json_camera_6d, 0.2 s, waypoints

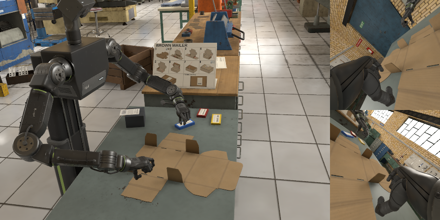R -75 259 1340, 40 74 54, 80 -57 19, 29, tips 13 11 90, 13 68 91, 5 37 63, -8 34 56, -18 33 50. L 94 79 1694, 17 98 7, -24 -2 97, 29, tips 13 -11 91, 13 -67 92, 5 -37 62, -8 -33 55, -18 -33 50. Base. Camera 900, -6 -90 -43
{"right": {"position": [-0.075, 0.259, 1.340], "rotation": [-0.455, -0.356, 0.816, 0.797, -0.572, 0.195], "gripper": 0.029, "thumb": [0.013, 0.011, 0.090], "index": [0.013, 0.068, 0.091], "middle": [0.005, 0.037, 0.063], "ring": [-0.008, 0.034, 0.056], "little": [-0.018, 0.033, 0.050]}, "left": {"position": [0.094, 0.079, 1.694], "rotation": [-0.956, 0.180, -0.233, -0.241, -0.024, 0.970], "gripper": 0.029, "thumb": [0.013, -0.011, 0.091], "index": [0.013, -0.067, 0.092], "middle": [0.005, -0.037, 0.062], "ring": [-0.008, -0.033, 0.055], "little": [-0.018, -0.033, 0.050]}, "base": [0.000, 0.000, 0.000]}

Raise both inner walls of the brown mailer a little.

{"right": {"position": [-0.150, 0.310, 1.349], "rotation": [-0.464, -0.355, 0.812, 0.794, -0.573, 0.203], "gripper": 0.030, "thumb": [0.013, 0.010, 0.090], "index": [0.013, 0.068, 0.091], "middle": [0.005, 0.037, 0.062], "ring": [-0.008, 0.033, 0.055], "little": [-0.018, 0.033, 0.050]}, "left": {"position": [0.052, 0.094, 1.773], "rotation": [-0.959, 0.174, -0.226, -0.234, -0.027, 0.972], "gripper": 0.028, "thumb": [0.013, -0.010, 0.090], "index": [0.013, -0.068, 0.092], "middle": [0.005, -0.037, 0.062], "ring": [-0.008, -0.034, 0.055], "little": [-0.018, -0.033, 0.049]}, "base": [0.000, 0.000, 0.000]}
